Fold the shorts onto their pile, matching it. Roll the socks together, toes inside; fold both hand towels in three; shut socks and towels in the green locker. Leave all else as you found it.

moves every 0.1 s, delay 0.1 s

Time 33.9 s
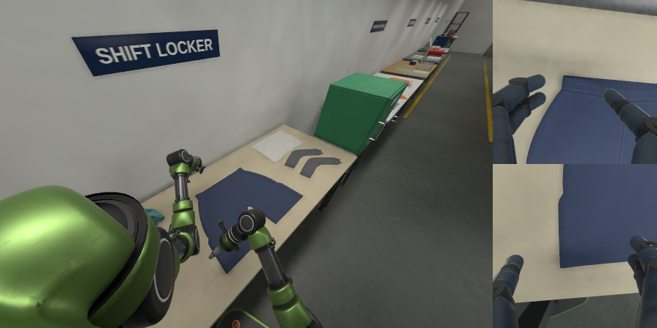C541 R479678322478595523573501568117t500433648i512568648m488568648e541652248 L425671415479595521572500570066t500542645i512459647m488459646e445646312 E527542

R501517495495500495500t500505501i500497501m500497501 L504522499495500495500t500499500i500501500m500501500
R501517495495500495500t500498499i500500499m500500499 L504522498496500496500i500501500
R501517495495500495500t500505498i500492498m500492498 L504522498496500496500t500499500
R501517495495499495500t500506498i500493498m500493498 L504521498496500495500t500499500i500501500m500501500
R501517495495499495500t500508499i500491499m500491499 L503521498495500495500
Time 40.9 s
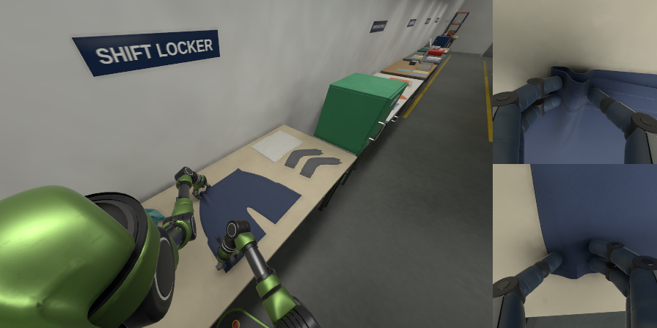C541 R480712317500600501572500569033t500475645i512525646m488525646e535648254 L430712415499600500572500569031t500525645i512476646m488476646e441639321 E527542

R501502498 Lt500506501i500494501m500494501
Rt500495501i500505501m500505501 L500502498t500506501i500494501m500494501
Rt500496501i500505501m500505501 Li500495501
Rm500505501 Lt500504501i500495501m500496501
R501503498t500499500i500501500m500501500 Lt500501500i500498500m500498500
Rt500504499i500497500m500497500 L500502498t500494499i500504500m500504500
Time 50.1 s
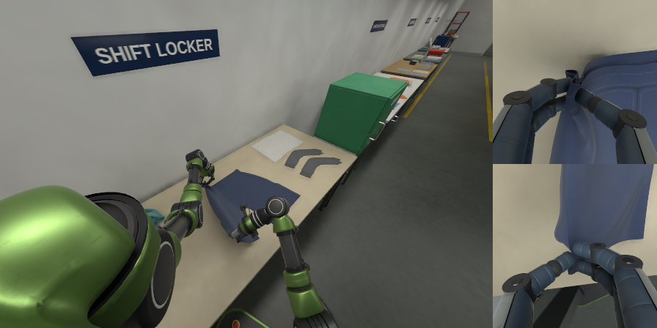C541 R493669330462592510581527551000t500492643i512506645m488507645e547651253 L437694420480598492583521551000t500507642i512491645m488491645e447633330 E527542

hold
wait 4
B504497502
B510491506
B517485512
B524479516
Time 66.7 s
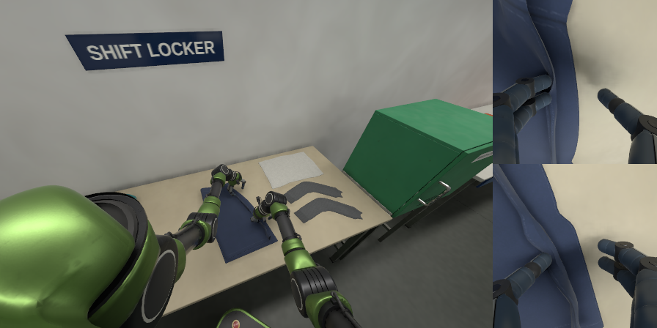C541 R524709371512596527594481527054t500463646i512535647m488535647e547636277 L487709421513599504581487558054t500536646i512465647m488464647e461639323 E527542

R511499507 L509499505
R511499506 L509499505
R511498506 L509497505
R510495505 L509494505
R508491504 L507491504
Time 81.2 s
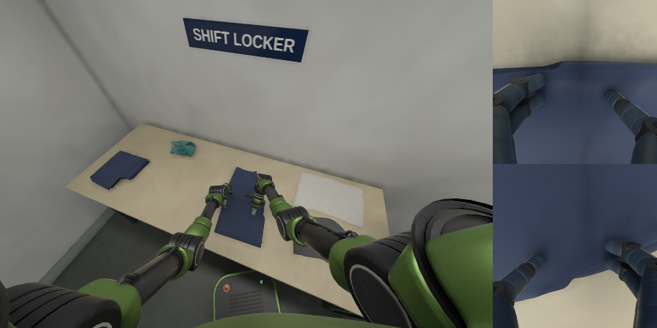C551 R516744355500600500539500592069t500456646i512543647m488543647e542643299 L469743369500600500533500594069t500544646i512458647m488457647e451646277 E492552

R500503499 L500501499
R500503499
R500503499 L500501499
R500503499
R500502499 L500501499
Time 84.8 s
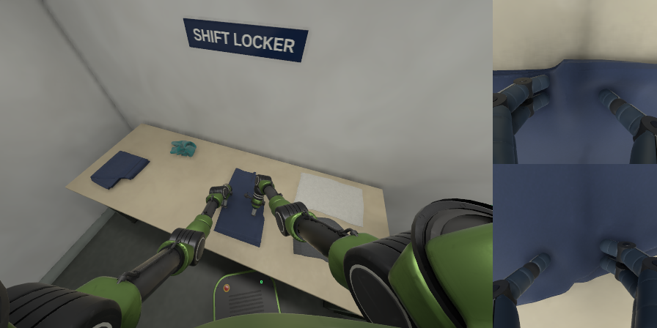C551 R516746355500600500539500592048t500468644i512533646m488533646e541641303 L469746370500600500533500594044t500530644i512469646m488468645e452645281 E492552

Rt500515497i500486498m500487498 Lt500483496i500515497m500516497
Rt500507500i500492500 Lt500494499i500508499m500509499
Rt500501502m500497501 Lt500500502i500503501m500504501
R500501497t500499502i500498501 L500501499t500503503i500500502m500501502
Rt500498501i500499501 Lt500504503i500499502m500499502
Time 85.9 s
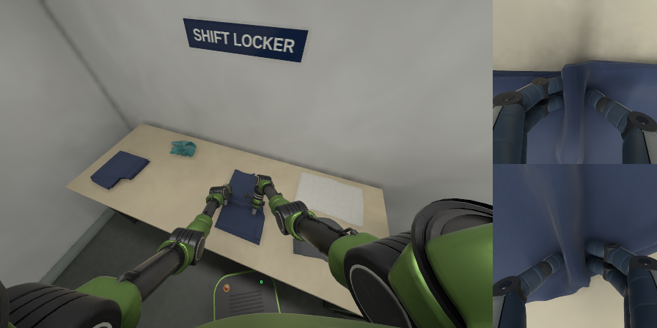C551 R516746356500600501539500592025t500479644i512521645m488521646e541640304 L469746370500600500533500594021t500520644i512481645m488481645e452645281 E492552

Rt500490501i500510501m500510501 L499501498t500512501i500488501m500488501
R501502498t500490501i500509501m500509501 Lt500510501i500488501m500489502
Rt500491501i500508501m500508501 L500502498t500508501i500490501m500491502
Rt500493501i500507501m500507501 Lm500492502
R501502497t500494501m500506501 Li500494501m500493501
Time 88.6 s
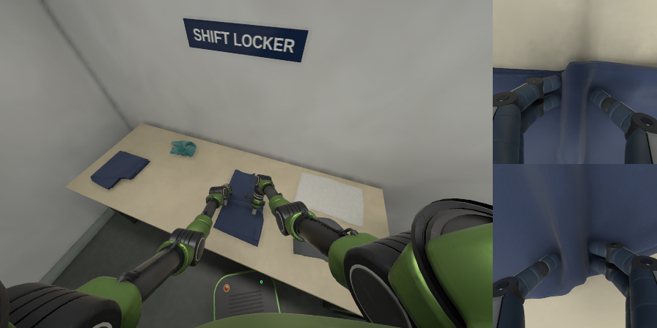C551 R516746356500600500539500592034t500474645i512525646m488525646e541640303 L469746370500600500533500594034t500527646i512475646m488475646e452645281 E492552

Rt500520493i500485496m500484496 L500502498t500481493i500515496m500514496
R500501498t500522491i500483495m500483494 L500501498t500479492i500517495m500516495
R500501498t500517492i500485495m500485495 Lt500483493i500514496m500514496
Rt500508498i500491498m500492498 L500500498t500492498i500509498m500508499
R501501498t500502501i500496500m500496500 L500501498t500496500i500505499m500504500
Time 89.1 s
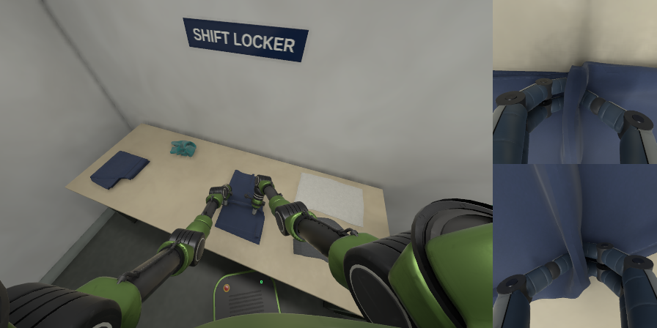C551 R516747355500600500539500592003t500491639i512512643m488512643e541640302 L469746369500600500533500594006t500510640i512487644m488486643e452645280 E492552

Rt500499502i500499501m500499501 Lt500499501i500503500m500502500
Rt500498502i500500501m500500501 L500502499t500500501i500502500m500501500
Rt500497502i500501501m500501501 Lt500502502i500500501m500499501
Rt500496502i500502501m500502501 Lt500503502
R500502498i500503502 Li500499501m500498502
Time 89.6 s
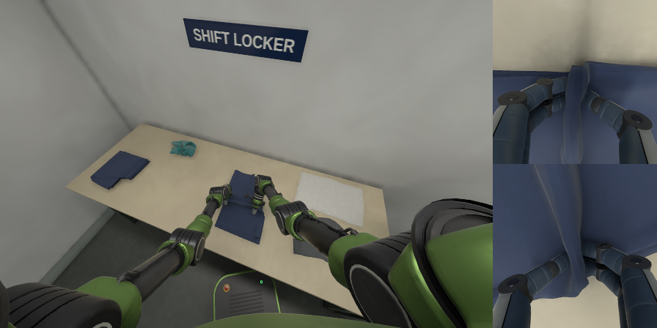C551 R516747355500600500539500592007t500488642i512512644m488512644e541640304 L469746370500600500533500594010t500513643i512486645m488486645e452645281 E492552

Rt500497502m500503502 Lt500502501m500498501
Rt500496502i500504502m500504502 Lt500503501i500498501m500498501
Rt500497502i500503502m500502502 L500502498t500502501i500499501
Rt500504499i500498500m500497500 Lt500496499i500503499m500502500
R501502499t500509496i500493498m500493498 Lt500491497i500507498m500506499
Rt500509497m500493498 Lt500489496i500508497m500508498
R501501498t500513494i500490496m500490496 Lt500484492i500513495m500513495
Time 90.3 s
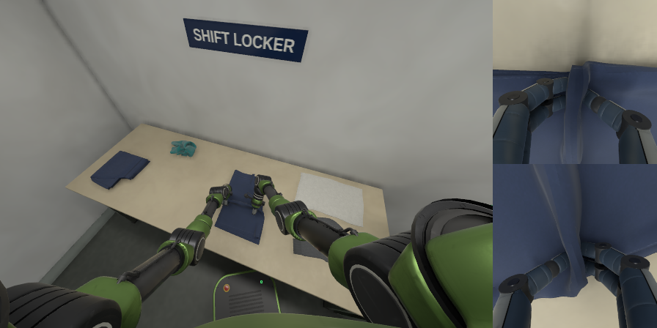C551 R516746356500600500539500592004t500489643i512511644m488510644e541640304 L469746370500600500533500594007t500512643i512487645m488487645e452645281 E492552

Rt500514494i500490497m500489496 Lt500483491i500515494m500514494
Rt500518491i500486495m500486494 L499501498t500481490i500517493m500516493
Rt500519490i500485494m500485494 Lt500481490i500517493
R500502498t500520489i500485493m500484493
L500502499
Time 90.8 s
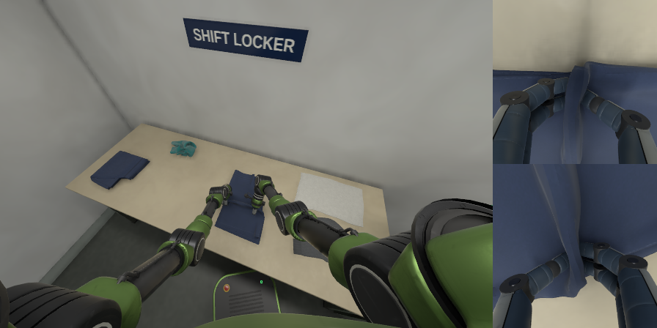C551 R516746355500600500539500592002t500490643i512509644m488509644e541640303 L469746370500600500533500594005t500510642i512488645m488488644e452645280 E492552

hold
hold
R501501498
hold
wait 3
R500496498500501500500 L500496499
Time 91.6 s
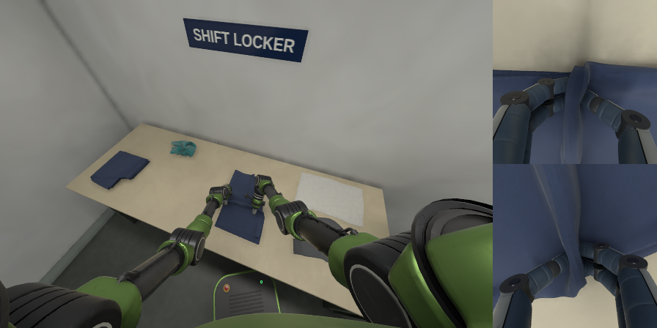C551 R516746355500600500539500592002t500490643i512509644m488509644e541640304 L469746370500600500533500594005t500510642i512488645m488488644e452645281 E492552

R500490497 L500490499
R500485497500502500500 L500485499
R500482497 L500482499500501500500
R500481496500502500500 L500480499
R500480496500502500500 L500480500501502501500
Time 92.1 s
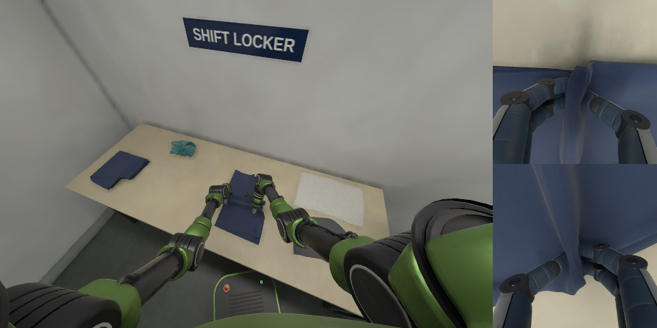C551 R516741354500600500541500591002t500490643i512509644m488509644e542644296 L469741369500600500534500594005t500510642i512488645m488488644e451647276 E492552

R499479495500504500500 L501479502501504500500
R498478495501505501500 L502478504500506500500
R497477493501506502500 L503477506500508500500
R497476491501506503500 L503476506500509500500
R496476491501506503500 L504475506500509500500
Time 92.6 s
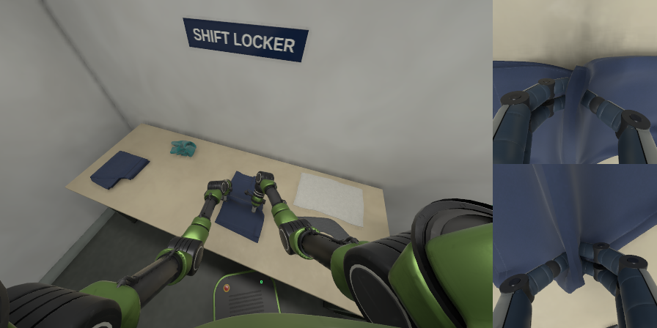C551 R515732352498600501547500588002t500490643i512509644m488509644e545649288 L470732371500600500541500591005t500510642i512488645m488488644e451648274 E492552

R496476490501506503500 L504475506500509500500
R496476491502506503500 L504475507500509500500
R497475491502506502500 L504475507500509500500
R497475491502506502500 L504475507500509500500
R497477491501505502500 L503476507500508500500
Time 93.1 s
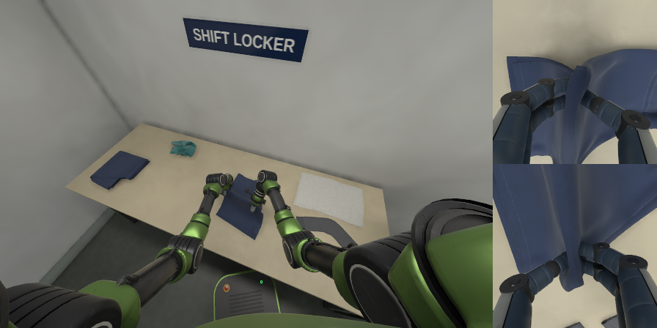C551 R514722349495600504554500584002t500490643i512509644m488509644e547652279 L472722375500600500553500585005t500510642i512489645m488488644e451647276 E492552

R497483493501504502500 L502483505500506500500
hold
R499497498500501501500
hold
hold
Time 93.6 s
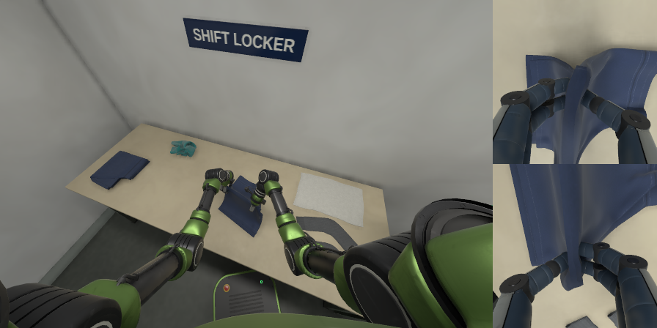C551 R513718348493600505557500582002t500490643i512509644m488509644e548653276 L473718376500600500557500582005t500510642i512489645m488488644e451647277 E492552

hold
hold
R495488500501501501500 L496488501501501500500
R489477500502503502500 L491476503501503501500
R484467501503504504500 L487467505502504502500
R482465500504504504500 L486464506502504502500
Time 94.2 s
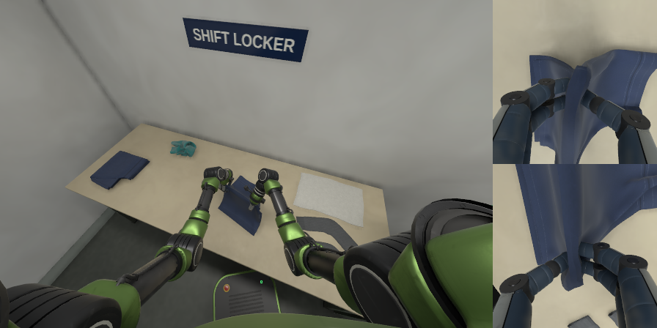C551 R510713348491599506559500580002t500490643i512509644m488509644e548653275 L470713377499600501559500581004t500510642i512489645m488488644e450647276 E492552

R482464501504503504500 L486464506502504502500
R482464501504503504500 L486464507501504502500
R482464502503504504500 L486464506501504503500
R482465501503504505500 L486465506501504503500
R482465501503504505500 L487465506502504503500
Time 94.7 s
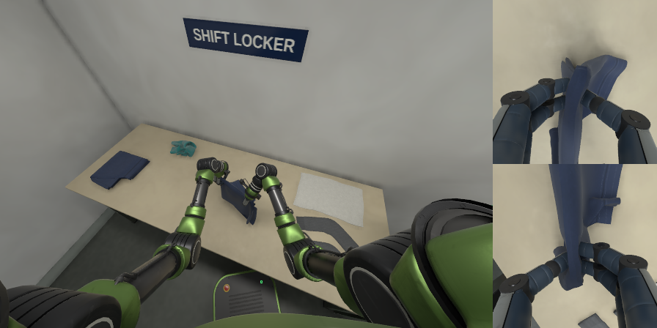C551 R502698349486598512564499577002t500490642i512509644m488509644e547653274 L465698380496600504564500577004t500510642i512489645m488488644e448646278 E492552

R482464501504504505500 L486464506502504502500t500481490
R483464501504504504500 L486464506502504502500
R482464501504504504500 L486464506502504502500
R482465501503504504500 L486465507502504503500m500516494
R480466502503504504500 L484465507502504503500
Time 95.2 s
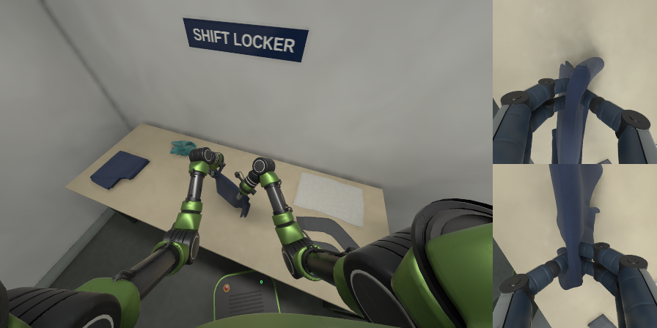C551 R495684350481597518568499573002t500490642i512509644m488509644e546653275 L459684383493599507568500573004t500510642i512489645m488489644e447645281 E492552

R478467504503503504500 L481466508
R475468505503503503500 L479467509502503502500t500480490i500517493m500516493
R473468506502503503500 L477469510502503502500
R471469506502503502500 L475469510502503502500
R471469506502503502500i500485493 L474470510502503502500t500480489i500517492
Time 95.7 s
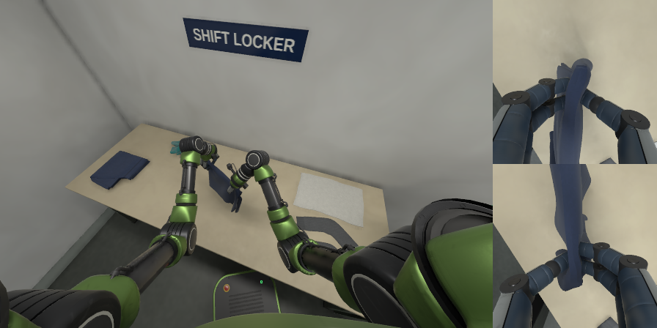C551 R484671353478595522571500570002t500490642i512509644m488509644e542651280 L450671387490599510571500570004t500510643i512489645m488489645e444641286 E492552

R470469506502503502500 L473469510502503502500
R470469507502503502500 L473469510503503502500
R470469507502503502500 L473469510503503502500
R471470507502503502500 L474469510502503502500
R471469506502502502500 L474469511502503503500
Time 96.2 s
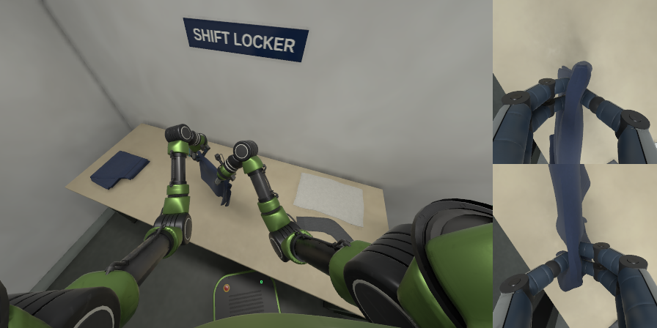C551 R472658356477594526574500567002t500490642i512510644m488509644e535647287 L439658392488598514574499567004t500510643i512489645m488489645e440637292 E492552

R471469507502502502500 L474469510502503503500
R471469507502503502500 L474469510503503503500
R471469507503503503500 L474469510
R472471506503503503500 L476471510502503502500
R481479503 L483479507
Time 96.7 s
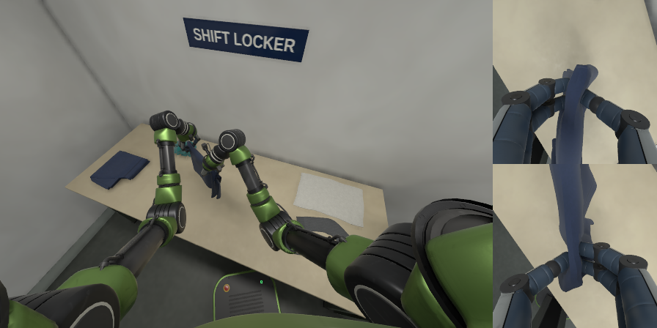C551 R459646359476592529577500564002t500490642i512510644m488509644e527642294 L428646397485597517576500564004t500510643i512489645m488489645e435631299 E492552

R490488501
L498496500
Ri500484493
hold
hold
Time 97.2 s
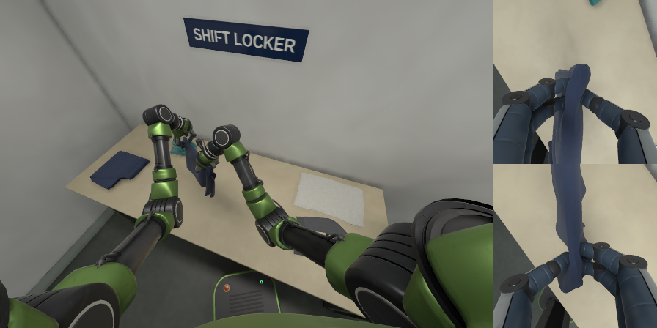C551 R456643360475592530577500564002t500490642i512510645m488509644e525640295 L425643398485597518577500563004t500510643i512489645m488489645e434629301 E492552

hold
hold
B500502499
B499505498
B499508496
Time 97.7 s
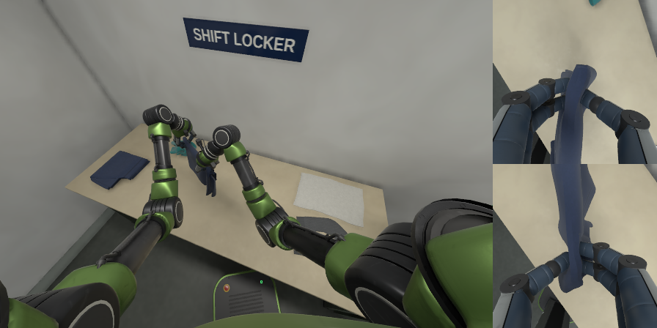C551 R456643360475592530577500564002t500490642i512510645m488509644e524640295 L425643398485597518577500563004t500510643i512489645m488489645e433629300 E492552

B498511495
B498515493
B497519492
B497522490
B496525488
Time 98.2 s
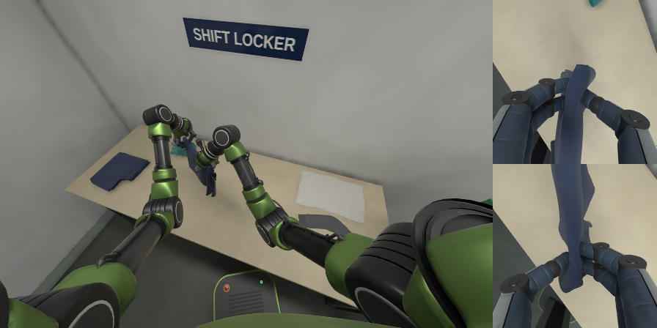C551 R456643360475592530577500564002t500490642i512510645m488509644e524640295 L425643398485597518577500563004t500510643i512489645m488489645e433629301 E492552

B495528486
B495531485
L500498498 B495534484
B495537483
B494540481
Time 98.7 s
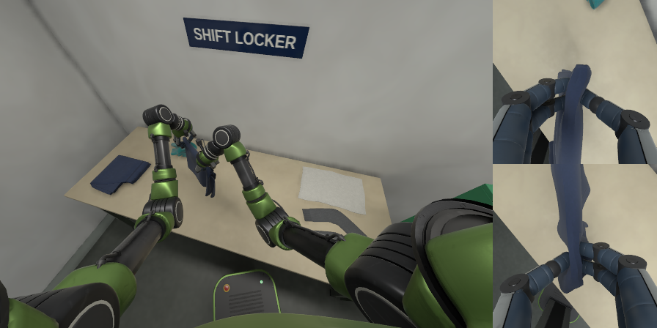C551 R456643360475592530577500564002t500490642i512510645m488509644e524640295 L425643398485597518577500563004t500510643i512489645m488489645e433629301 E492552

B494543480
B493546479
B493549478
B492551476
B492553475
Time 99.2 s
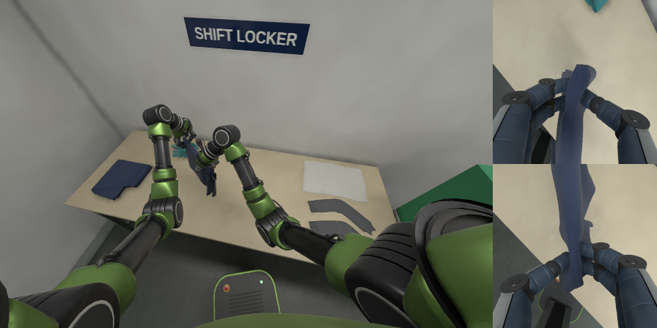C551 R456643360475592530577500564002t500490642i512510645m488509644e524640295 L425643398485597518577500563004t500510643i512489645m488489645e433629301 E492552

B492555474
B492558473
B492560472
B492562471
B491564470
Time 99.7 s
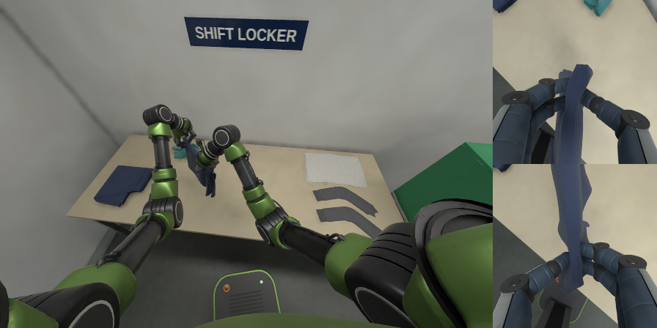C551 R456643360475592530577500564002t500490642i512510645m488509644e524640295 L425643398485597518577500563004t500510643i512489645m488489645e433629301 E492552

B491565469
B491567469
B491568468
Lm500516493 B490569468
B490570467
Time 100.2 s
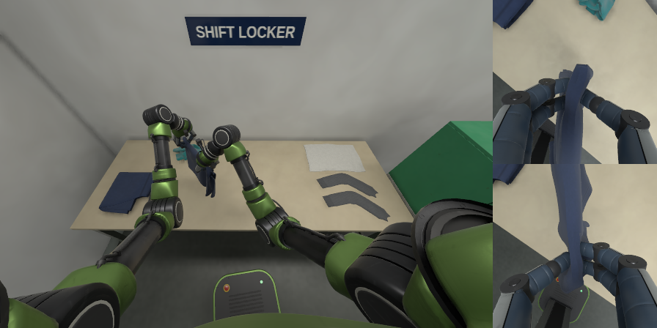C551 R456643360475592530577500564002t500490642i512510645m488509644e525640295 L425643398485597518577500563004t500510643i512489645m488489645e434629301 E492552

B491572467
B491572466
B490573466
B490573466
B490574466
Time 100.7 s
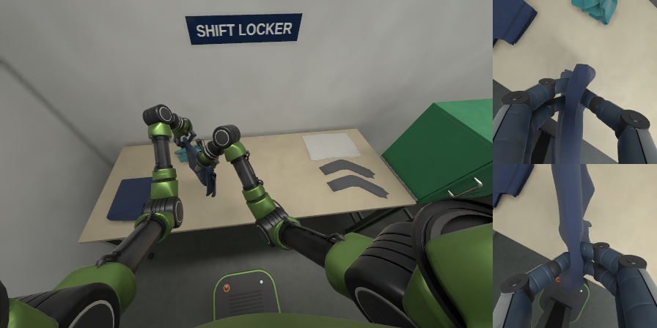C551 R456643360475592530577500564002t500491642i512510645m488509644e525640295 L425643398485597518577500563004t500510643i512489645m488489645e434629301 E492552

B490573466
B490573465
B491573465
B491573466
B490573467
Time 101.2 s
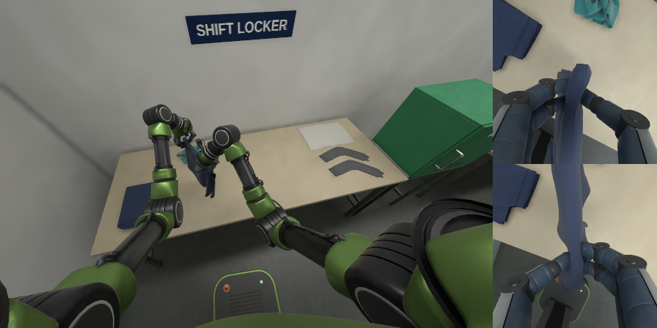C551 R456643360475592530577500564002t500491642i512510645m488509644e525640296 L425643398485597518577500563004t500510643i512489645m488489645e434629301 E492552

B490572467
B490571466
Rt500519490 B491570467
B491569468
B491567469
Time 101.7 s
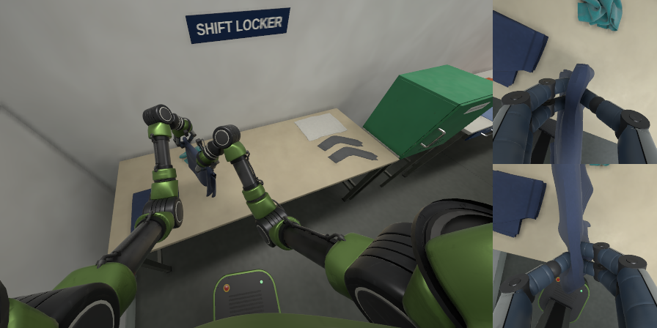C551 R456643360475592530577500564002t500491642i512510645m488509645e525640296 L425643398485597518577500563004t500510642i512489645m488489645e434629301 E492552

B491566469
B491564470
B491563470
B491561471
B492559472
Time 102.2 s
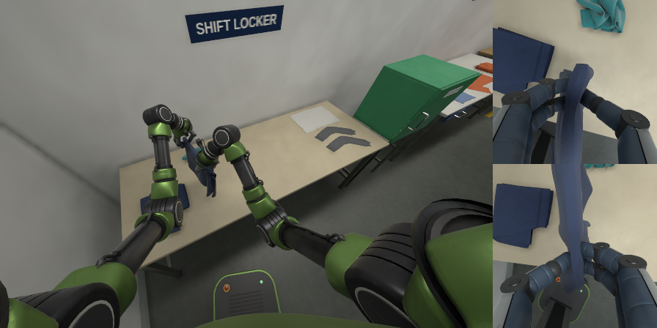C551 R457643360475592530577500564002t500491642i512510645m488510645e525640295 L425643398485597518577500563004t500510642i512489645m488489645e434629301 E492552

B492557474
B492554475
B493552476
B493550476
B493548478
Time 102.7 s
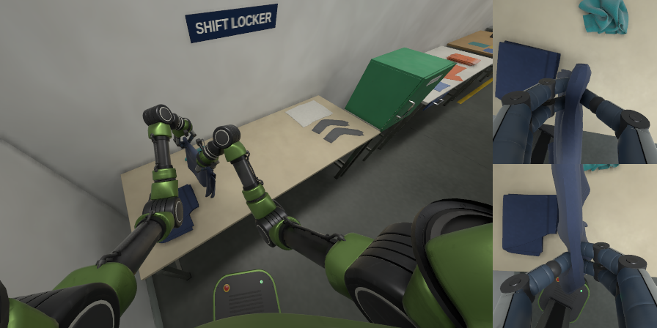C551 R457643360475592530577500564002t500491642i512510645m488510645e525640295 L425643398485597518577500563004t500510642i512489645m488489645e434629301 E492552

B493544479
B494541481
B494539482
B495536483
B495533484
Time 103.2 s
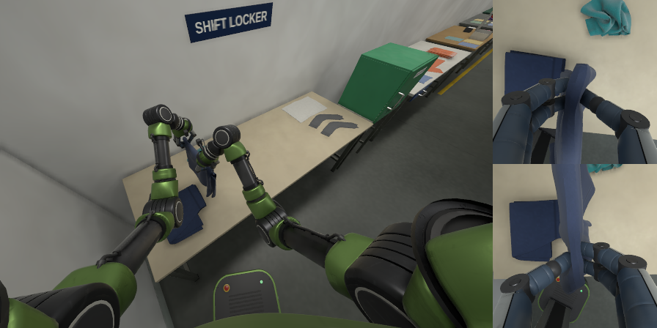C551 R457643360475592530577500564002t500491642i512510645m488510645e525640295 L426643398485597518577500563004t500510642i512489645m488489645e434629301 E492552

B496530486
B496527488
B497523489
B497520490
B497517492
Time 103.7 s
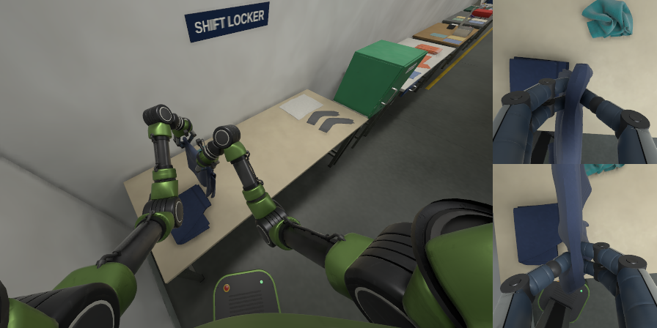C551 R457643360475592530577500564002t500491642i512510645m488510645e526640295 L426643398485597518577500563004t500510642i512489645m488489645e434629301 E492552

B497513494
B498510495
B499507497
hold
hold
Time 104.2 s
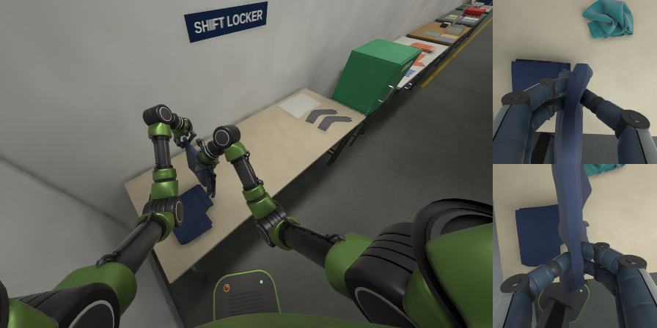C551 R457643360475592530577500564002t500491642i512510645m488510645e525640295 L426643398485597518577500563004t500510642i512489645m488489645e434629301 E492552

hold
hold
hold
hold
hold
